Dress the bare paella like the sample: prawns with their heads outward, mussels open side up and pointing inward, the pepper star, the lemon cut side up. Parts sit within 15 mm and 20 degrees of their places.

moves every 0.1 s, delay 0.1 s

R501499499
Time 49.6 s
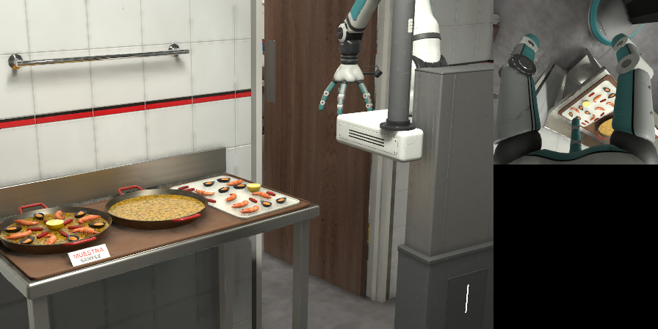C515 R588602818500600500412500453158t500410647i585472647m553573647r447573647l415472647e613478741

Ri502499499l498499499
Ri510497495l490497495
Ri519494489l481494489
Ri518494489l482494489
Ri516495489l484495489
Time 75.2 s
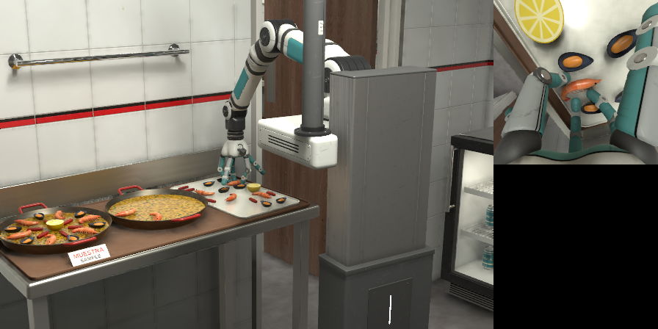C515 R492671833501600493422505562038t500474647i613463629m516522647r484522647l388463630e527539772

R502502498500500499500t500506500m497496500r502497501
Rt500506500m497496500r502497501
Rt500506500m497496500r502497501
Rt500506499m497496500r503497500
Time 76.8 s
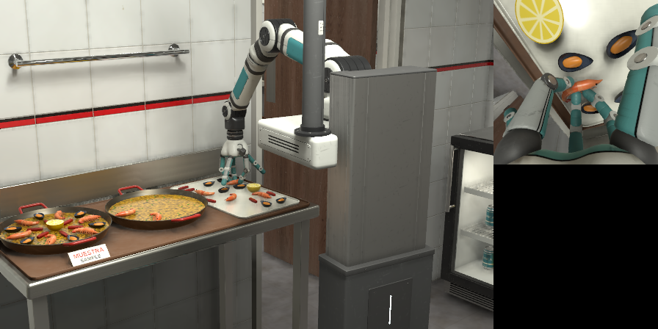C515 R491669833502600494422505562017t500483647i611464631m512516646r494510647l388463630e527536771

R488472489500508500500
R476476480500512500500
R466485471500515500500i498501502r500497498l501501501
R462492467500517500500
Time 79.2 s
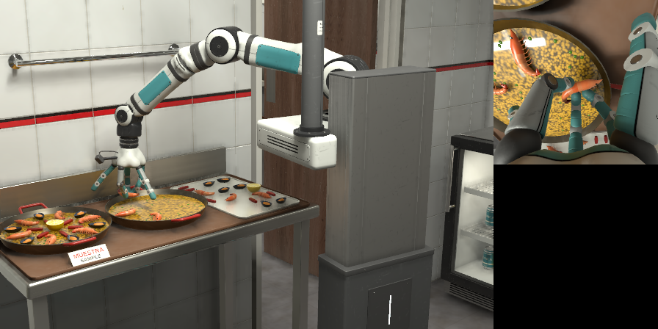C515 R406660763495600497537505593016t500483647i606466635m511516646r494510646l392465634e488541731

R501498500
hold
hold
hold
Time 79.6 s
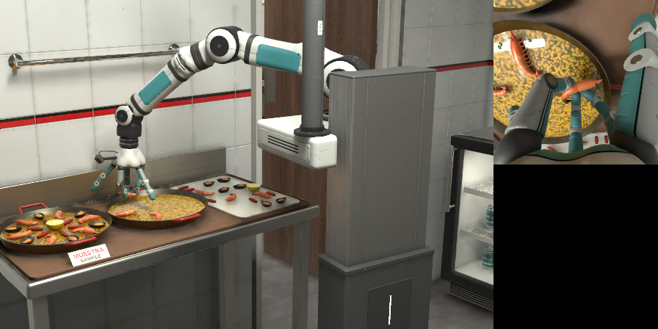C515 R406660763494600497537505593016t500483647i606466635m511516646r494510646l392465634e488541731

R502499500500494500500
R502500500500488500500
R501507500500487500500
R501513500500488500500
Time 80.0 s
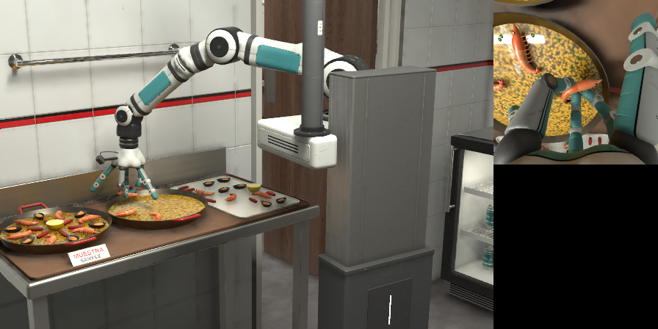C515 R406661763495600496526505596016t500483647i606466635m511516646r494510646l392465634e488542731

R502514500500493500500
R502510500
R501505500
Rt500502499m500499500l499500499
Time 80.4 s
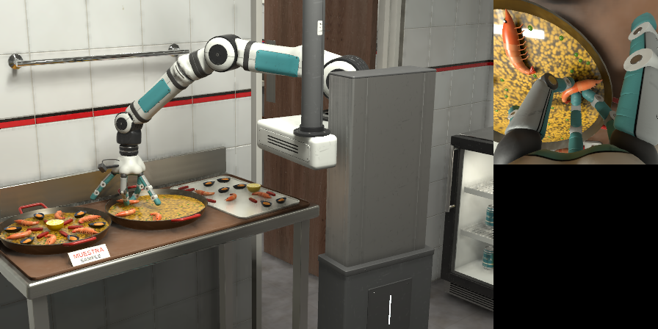C515 R406667763495600495518505598016t500483647i606466635m511516646r494510646l392465634e487547731

R502500499t500501500r500499500l499500500
Rt500499500m500501500r500501500
Rm501501500r499501500
Rt500499500
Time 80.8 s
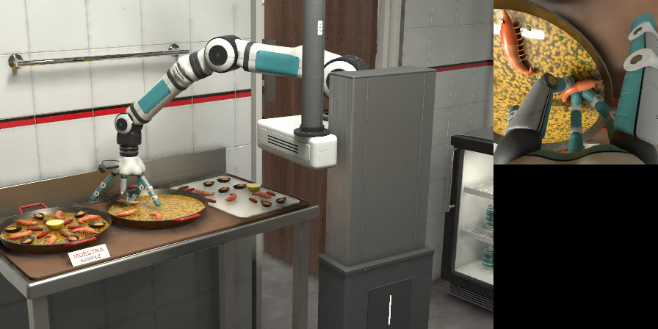C515 R406667763495600496518505598017t500482647i606466635m511516646r494510646l392465634e487548732

Rt500499500m502502500r498501500l501500501
Rt500497500m502503500r497503500
Rt500496499m502503500r496505500
Rr497504500l499500500
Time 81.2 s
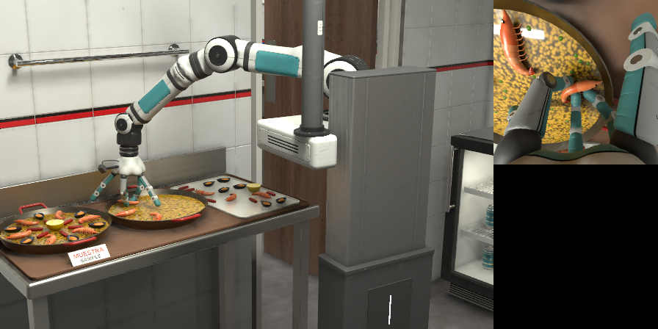C515 R406667763495600496518505598022t500480647i606466635m513518646r492511646l393465634e487548731

Rt500499500m501501500r499502501
hold
R502495500
R503490501m499499500
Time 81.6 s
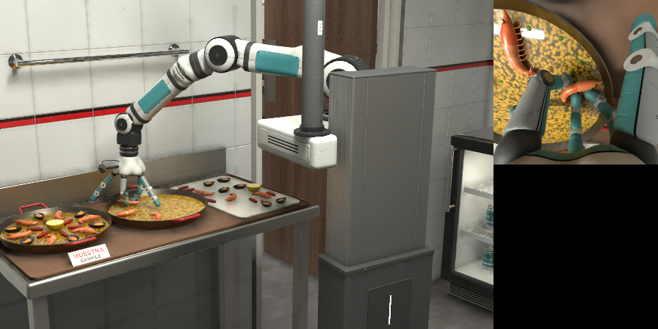C515 R406667763495600496518505598026t500478647i606466635m514520646r491514646l393465635e487548732

R507483504i503499498r498502500l497499498
R513478508500501500500t500499500i505498496m500499501r496504500l496498496
R525481516500503500500t500496500i505498496m502502501r494507500l495498496
R535487524500505499500i503499497
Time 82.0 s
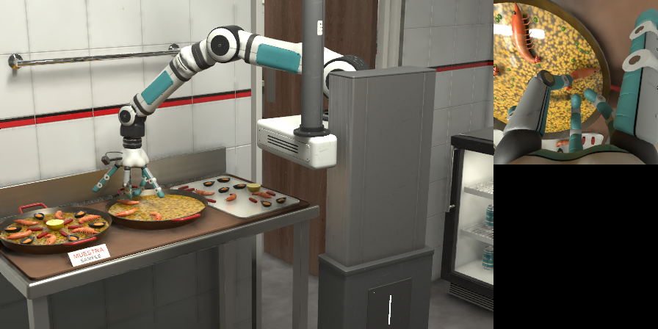C515 R410660766495600496519505598028t500477647i609464632m514519647r488516647l391465632e489541732

R539492527500506499500i502499498l498499498
R540495527500506499500i503499497l499500499
R540497527500506499500
R540498527500506499500l498499498
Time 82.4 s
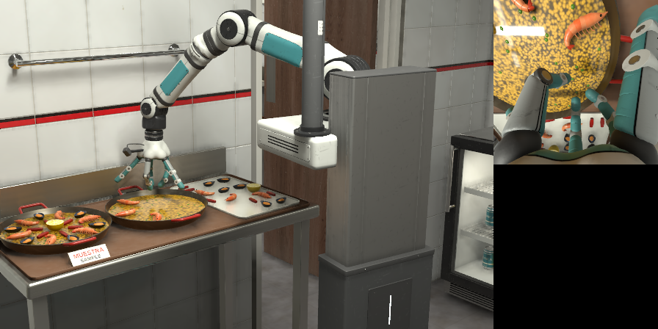C515 R427657778496600496528505596036t500474647i611464631m515521647r485521647l389464631e496530738

R540499527500506499500
R540499527499506499500
R540501527499506499500l499500499
R539503527500506499500
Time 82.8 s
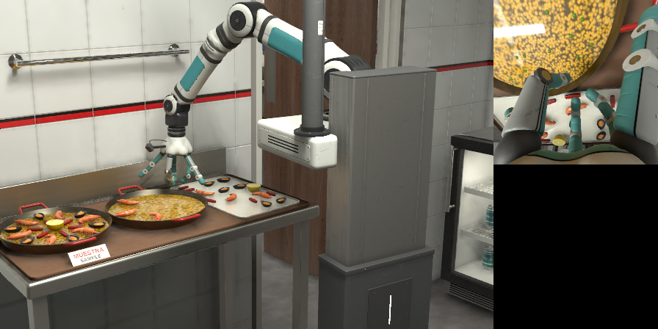C515 R444657790496600495536506593037t500474647i611464631m515521647r485521647l388463630e503525746

R537505525500505499500
R533506522500505499500l498500498
R526505517500504499500
R518504511500503499500l497499497
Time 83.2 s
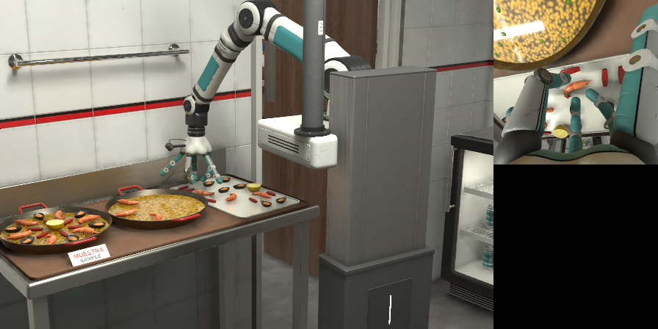C515 R459660801497600495544506590037t500474647i611464631m515521647r485521647l389464631e510524753

R510502505
hold
hold
hold
hold
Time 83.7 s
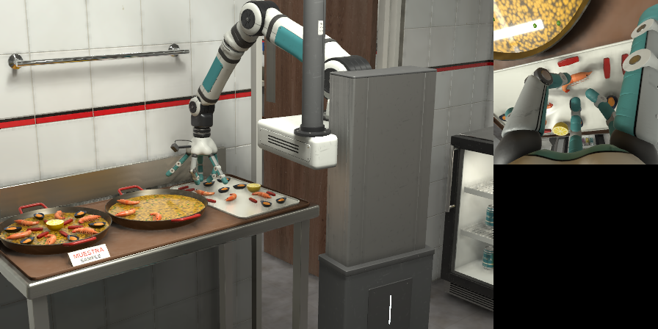C515 R462661803498600495546505589037t500474647i611464631m515521647r485521647l388464630e512524755

R504509500499499498500
R506519499498499496500
R505522499
R502518499t500503500m498498500r501498500l499500499
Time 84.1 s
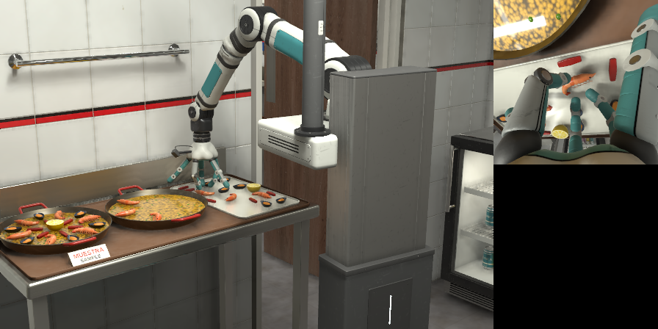C515 R464667803502600493545505589037t500474647i611463631m515521647r485521647l388464630e511528756

R502512500t500506500m496495500r503496500
R502507499r503496500
R501503500t500506500m496495500r503496500
Rt500506500m497496500r503495500l498499498
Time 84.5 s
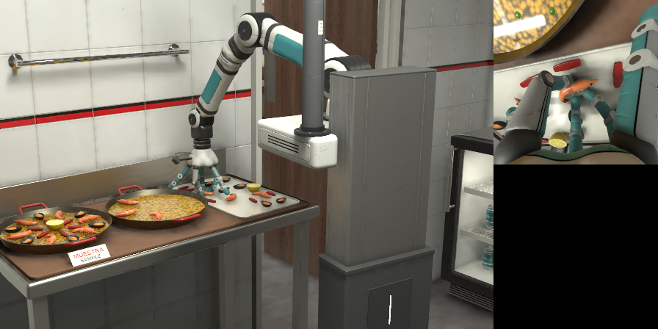C515 R464672803501600494545505589025t500480647i611463631m511516646r487517647l389464631e510533757

Rt500506500m498496501r503496500
Rt500506499m498496500r503496500
Rt500501499m501500500r503496500
Rm501501500r503496500
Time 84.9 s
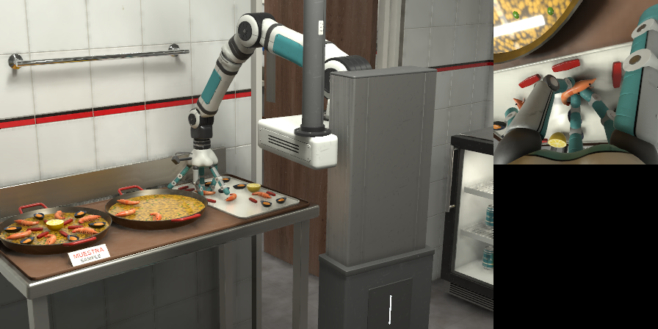C515 R464672803501600494545505589016t500484648i611463630m509513647r490513647l388464630e510533757

Rr503496500
R502501498t500504499i501500499m499499500r500499500
Rt500505498i500501500m499498499r500500499l501500501
R502500498i499501501r499500499l502501502
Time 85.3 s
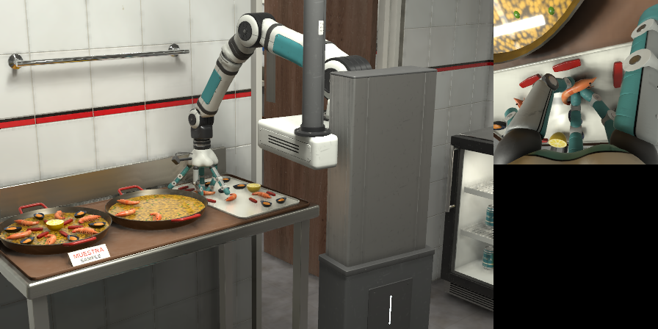C515 R464672803501600494545505589014t500484647i611464631m509513646r492511647l388464630e510533757

R502497499i499500501l503501502
R502494499
R501489499
R500484498500501500500t500503499r500498499l503501503
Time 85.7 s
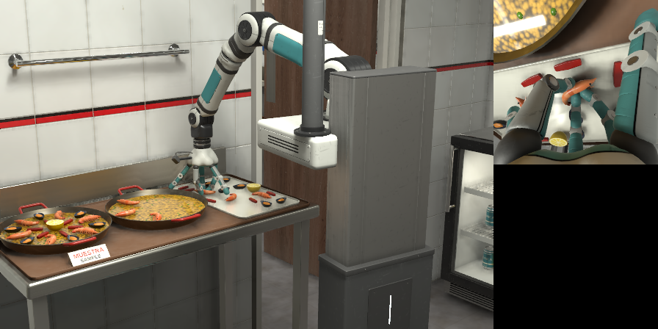C515 R464670803501600493545505589015t500485647i609464633m509513646r492512647l391465633e510532757

R497479497500504500500
R493476495500509500500
R487478491500514500500i499500500l501500500
R482483487500517500500l498499498
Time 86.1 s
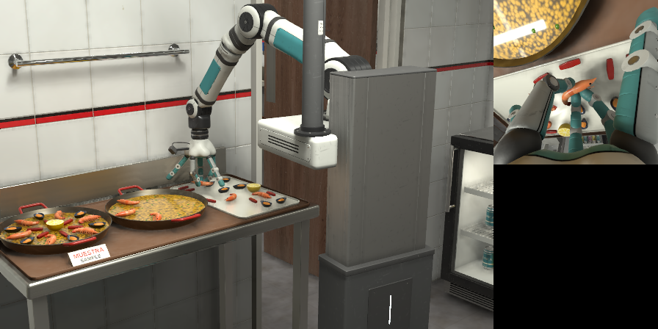C515 R461662801501600494554505584015t500485647i609464633m509513646r492512646l394466635e511526755

R478489485500518500500l498499498
R475494485500518500500i498501502l501500501
R475497483500518500500
R475497483500518501500
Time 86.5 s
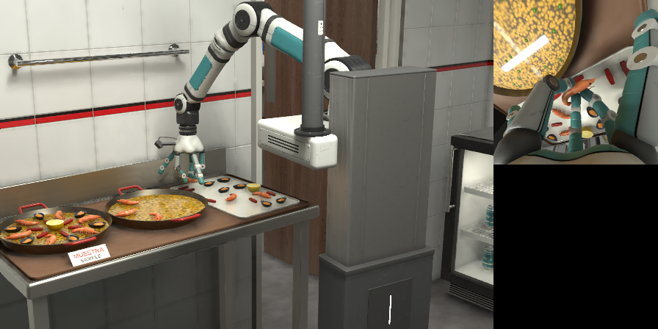C515 R450658795500600494575505566015t500485647i608465634m509513646r492512646l393465634e507525750

R476498484500518501500l500501500
R476499484500518500500
R475501483500518500500
R475502484500517501500l501500500
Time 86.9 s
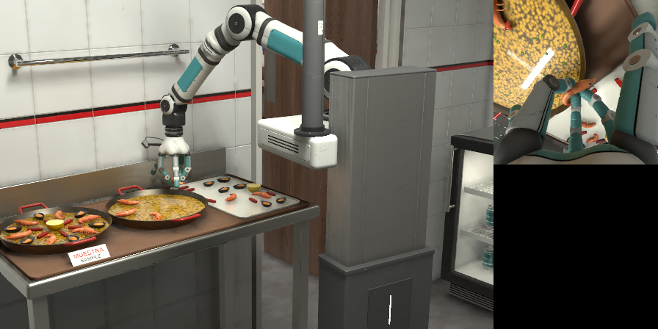C515 R439658787498600494590504543015t500485647i606465635m509513646r492512646l394466635e503527746

R477503485500517501500
R480504486500516501500
R484503489500512501500
R489502492500508500500
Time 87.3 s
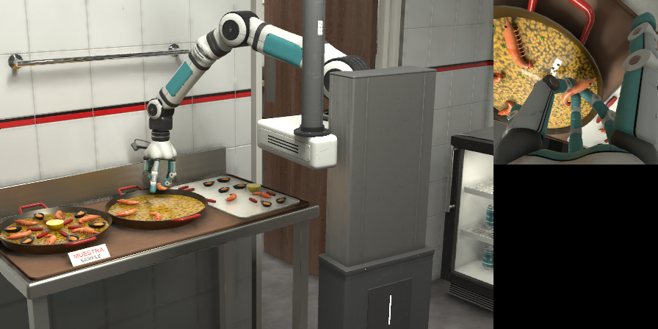C515 R428660781496600495598505520015t500485647i606465635m509513646r492512646l395466635e498531742

R495501495
R500499498500501501500
hold
hold
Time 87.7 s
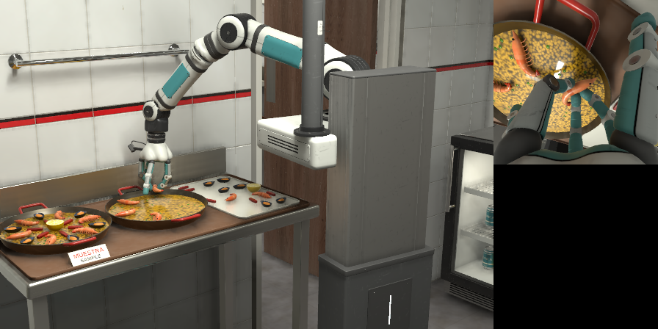C515 R426660780495600495599505515015t500485647i606465635m509513646r492512646l395466635e496533741

hold
R500507501500502500500
R499514502500505500500
R500515501
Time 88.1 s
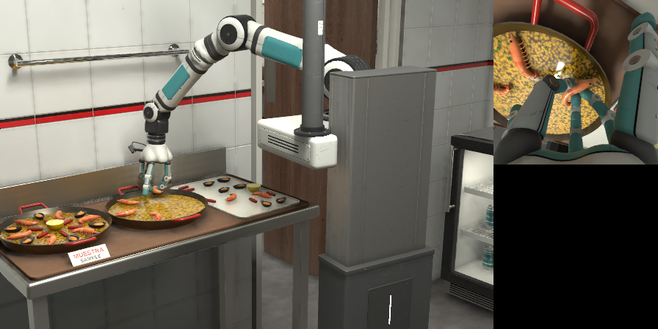C515 R426663780495600495599505512015t500485647i606465635m509513646r492512646l395466635e496534741

R501510500500501500500
R502505499
R502502499t500502499r499498500
Rt500501500m500499500r500499500
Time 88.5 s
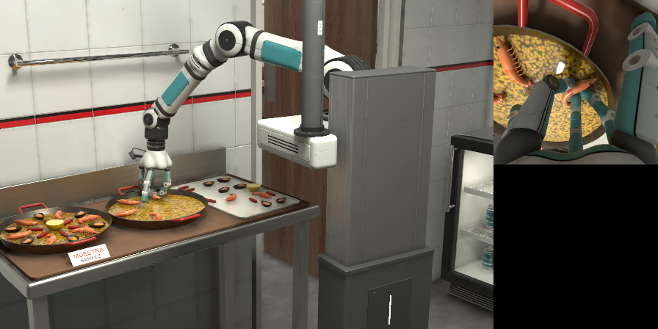C515 R425667780495600495599505510015t500485647i606465635m509513646r492512646l395466635e495538742

Rt500499500m500501500r500501500
Rm501501500
Rt500499500r499501500
Rt500499500m501501500r499501500
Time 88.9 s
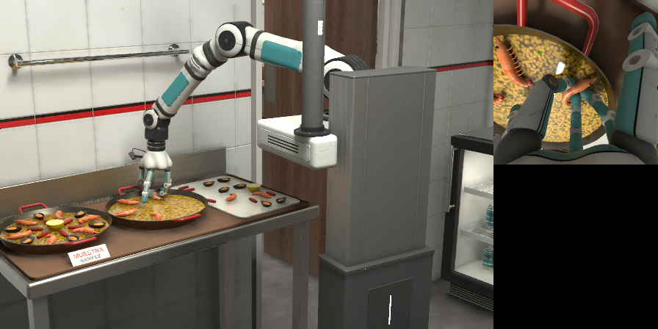C515 R425667780495600495599505510016t500483647i606465635m509514646r492513646l395466635e495538742

Rt500497500m503503500r497503500
Rt500494499i502499498m505506500r496505500l497499498
Rt500495499i504499496l495498496
Ri505498495m503503501l494498496
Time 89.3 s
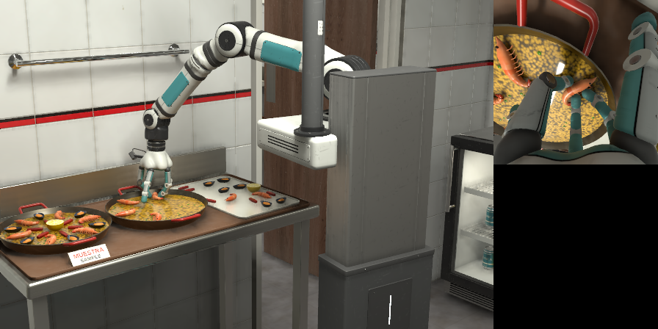C515 R425667780495600495599505510025t500479647i606465635m512517646r489516646l394466634e495538742

R501498500t500499500i505499496l495498496
R502494500t500501500i504499497m501501501
R504489500t500501500m501501501
R510482501500501500500m499500500l499500499
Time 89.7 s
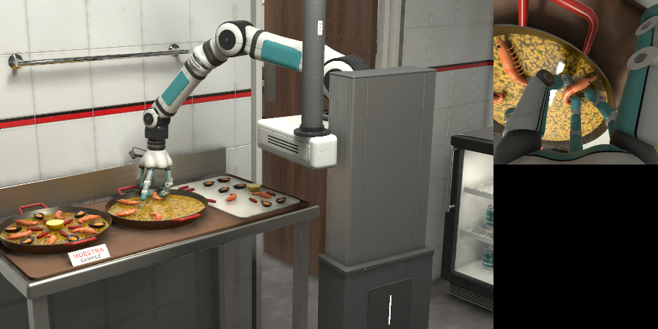C515 R426665780495600495599505510029t500478647i613463629m514519647r487518646l388463630e495536742

R518478502500503500500t500498500m501501500r498502500
R533481503501507499500t500496500m501502500r497503500
R546488504501510499500t500496500
R552493506501510499500
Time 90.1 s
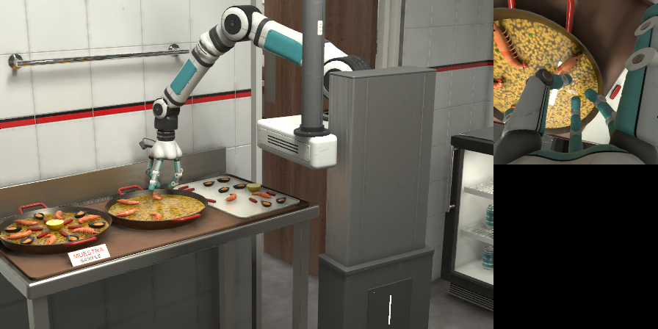C515 R436658781496600497600504503033t500475647i613463629m515520647r486520646l387463629e499527742

R553496506501510498500
R553498506501511498500
R552499506501511498500
R552500505501510498500
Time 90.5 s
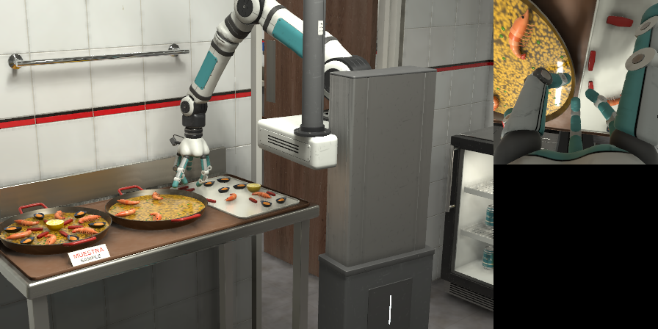C515 R459657784497600499599503486036t500474647i613463629m515521647r485521646l387463629e509515744

R552502505500510498500
R549505506500510498500
R544507505501509498500
R534506503501507499500
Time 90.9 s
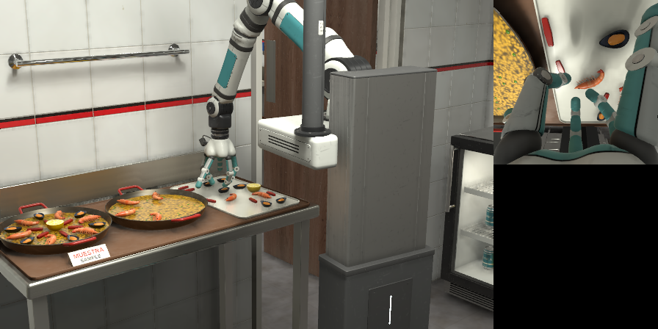C515 R481659787499600499596501471036t500474647i613463629m515521647r485521646l387463629e517510748

R523505502500504499500
R512502501500502499500
hold
hold
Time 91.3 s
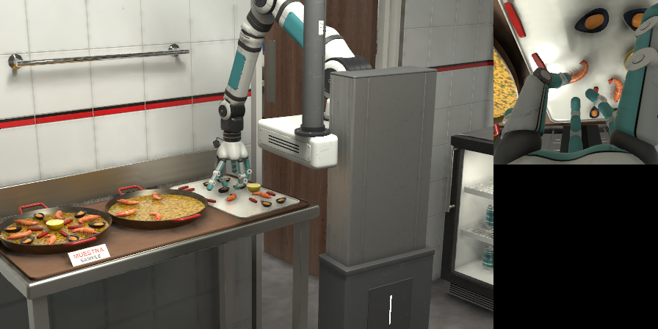C515 R489661788500600500594500466036t500474647i613463629m515521647r485521646l387463629e521509751

hold
hold
R502510499500498500500
R502520498500496500500
R502522499500497501500
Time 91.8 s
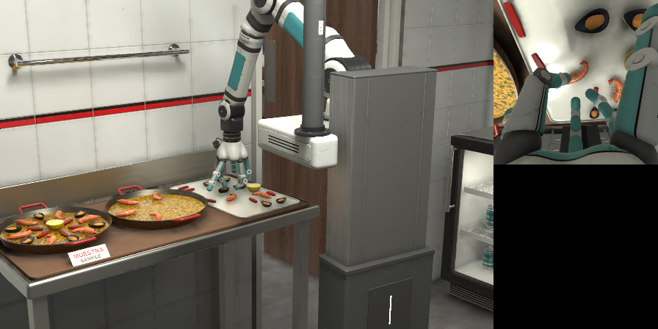C515 R489664787501600500595499467036t500474647i613463629m515521647r485521646l387463629e519512752

R501518499t500502500m499498500r501499500
R502513499t500505500m497495500r503496500
R501507500t500505500
R501503500t500505500m497495500r503496500
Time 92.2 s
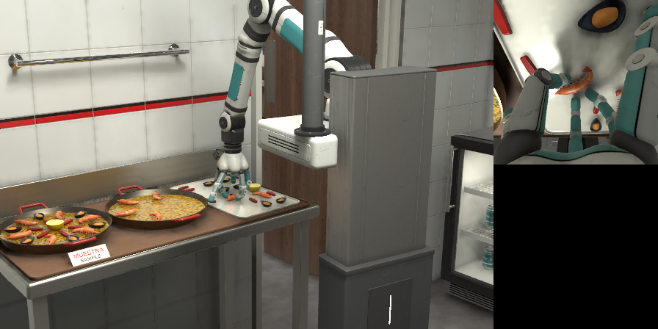C515 R489672787500600500595500469031t500477647i613463629m514519647r486519647l387463629e518517755

Rt500505500m497496500r503496500
Rt500505500m497496500r503496500
Rt500505500m497496500r503496500
Rt500505500m497496500r503496500
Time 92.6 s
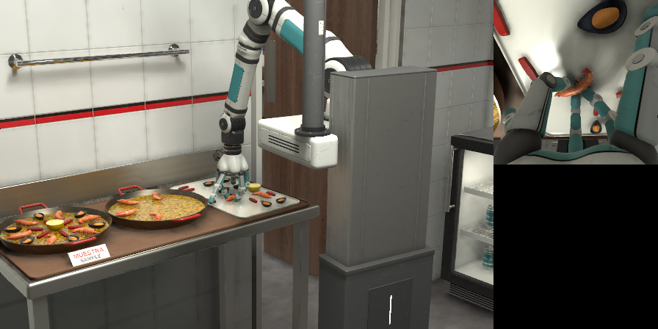C515 R489672788500600500595500469020t500482647i613463629m510514647r489515647l387463629e518517755

Rt500503500m500499500r503496500
Rt500501500m500499500r501499500
Rt500503498i499500501m499497498r501498498l502501502
R502500499i498501502m498497498l504501504
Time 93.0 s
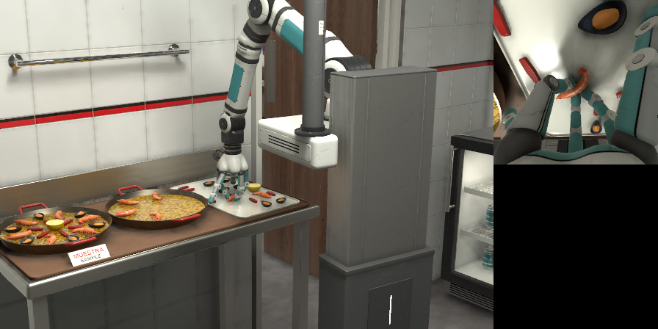C515 R489672788500600500595500469015t500485647i613463629m509513647r491513647l387463629e518517755

R502499499i497501503l505501504
R502497499r501499499
R502494499
R501489499i498500501m499498499l502501502
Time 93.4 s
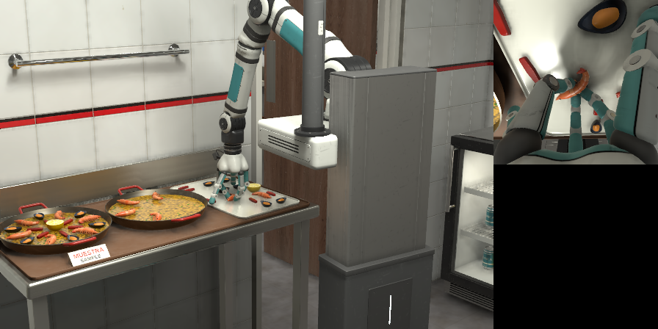C515 R489671787500600500595500469015t500485647i610464632m509512647r491513646l392465633e518516754

R500484498500499500500
R498481496500495500500
R497480493500491500500i497501502
R493481490500486500500
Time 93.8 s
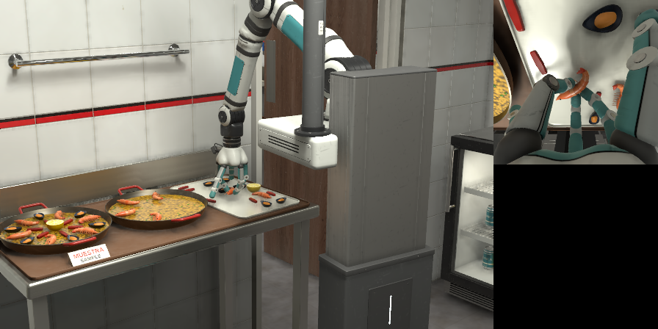C515 R488664786500600500597500474015t500485647i608465633m509512647r491513646l394465635e519512752

R491484486500483500500
R489489484500482500500
R487492483500482500500
R487495481500482500500
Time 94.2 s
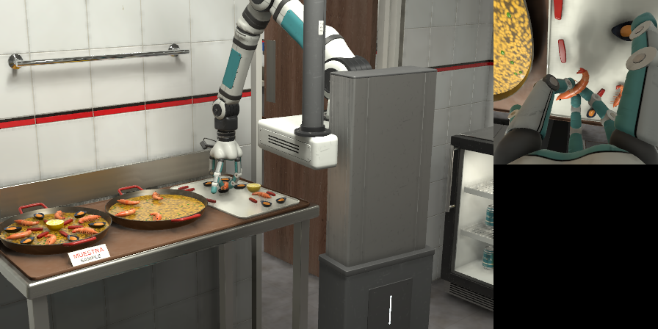C515 R483658779500600500600500503015t500485647i605465635m509512647r491513646l394466635e518506745

R487497481500483500500
R487498481499482500500
R487498481499482500500r500498500l500500499
R487498481500482500500
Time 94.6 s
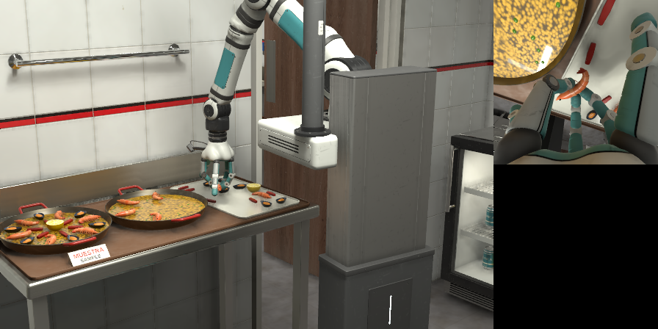C515 R477658772500600500596500527015t500485647i605465635m509512647r491513646l394466635e515505741

R487498481500482501500l501500500
R487498481500482501500
R487498481500483500500
R487499481500483500500
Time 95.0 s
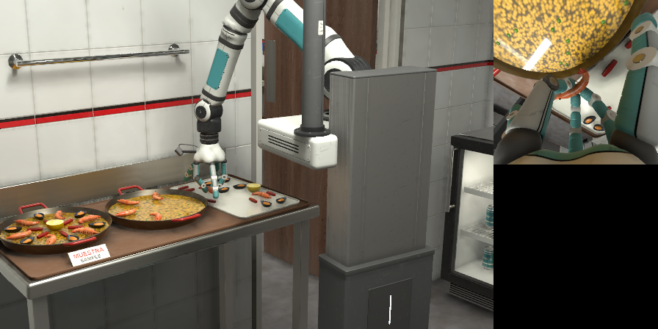C515 R471657764500600500585500552015t500485647i605465635m509512647r491513647l395466635e512505736

R487500482499482500500
R487501482499482500500
R487501481500482501500
R487502481500482501500
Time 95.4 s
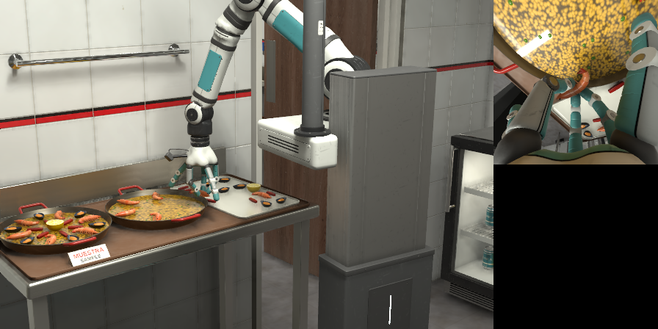C515 R464658755501600500568500574015t500485647i605465635m509512647r491513647l395466635e508506731

R488502481500483500500
R488503483500484500500
R489503484500485501500
R492502487499488501500
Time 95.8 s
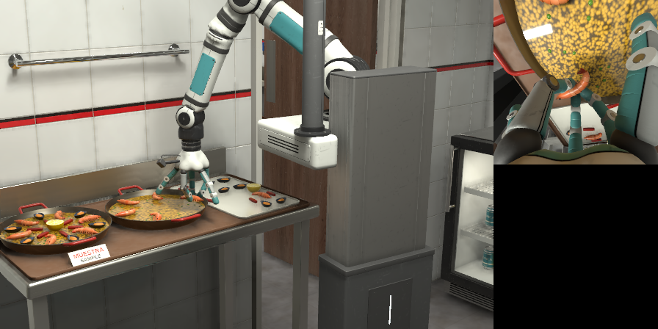C515 R458659748500600500546500589015t500485647i605465635m509512647r491513647l395466635e504507727

R495501491500492500500
R498500495500496500500
hold
R501499500
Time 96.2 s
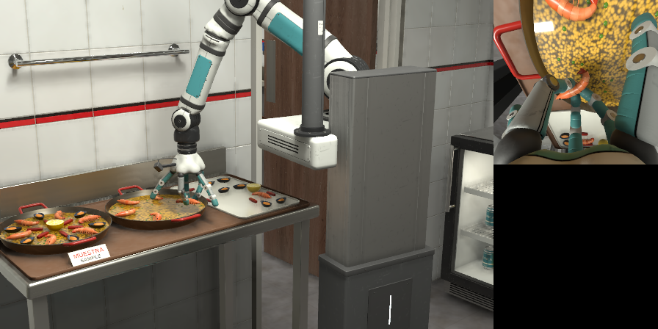C515 R456660744500600500536500593015t500485647i605465635m509512647r491513647l395466635e502508724

hold
hold
R499507500
R497515500500501500500
R498515500
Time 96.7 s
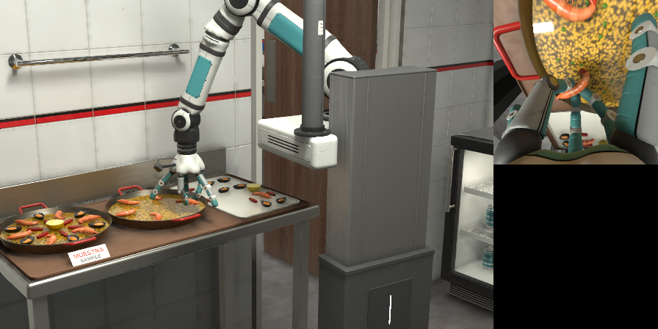C515 R455661744500600500537500593015t500485647i605465635m509512647r491513647l395466635e501510725

R500510500
R501505500
R502502500t500502499m499499499
Rt500501500m500499500r500499500
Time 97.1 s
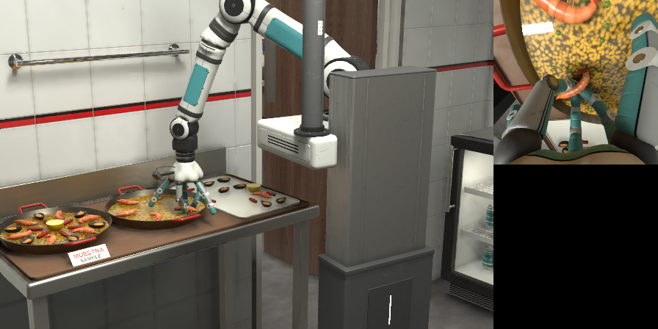C515 R454667745500600500538500593015t500485647i605465635m509512647r491513647l395466635e498514726

Rt500499500m501500500r500501500
R501499499m501500500
Rt500499500m501501500r499501500
Rt500499500r499501500
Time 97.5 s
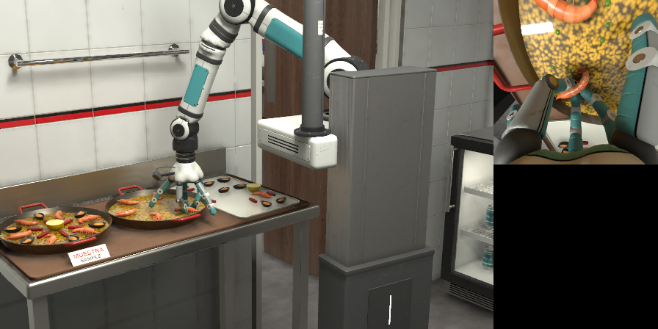C515 R454667745500600500538500593017t500484647i605465635m510513647r491513647l395466635e498514726

Rt500497500m502503500r497503500
Rt500494500i502499498m503504500r497504500l497499498
Ri505499496l495498496
Rt500497500i506498496l494498496
